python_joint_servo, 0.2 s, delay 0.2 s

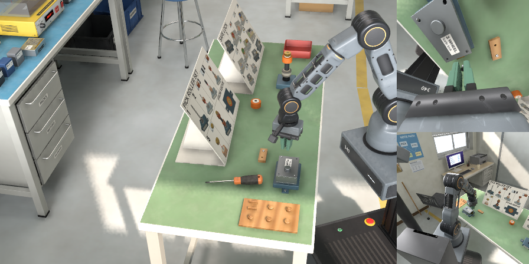R joints 12 16 125 0 39 -59, 412 -73 927, -1 0 -100, 74 -67 0, 8. Torso joints 500. Base. Camera 1055 1266 2142, -19 -77 -61, -96 28 -5
arm.servo_j([0.203, 0.284, 2.181, -0.009, 0.683, -1.027])
arm.gripper.move(0.008)
torso.move(0.500)
base.move(0.000, 0.000, 0.000)

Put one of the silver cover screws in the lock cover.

arm.servo_j([0.142, 0.269, 2.307, 0.005, 0.579, -0.728])
arm.gripper.move(0.000)
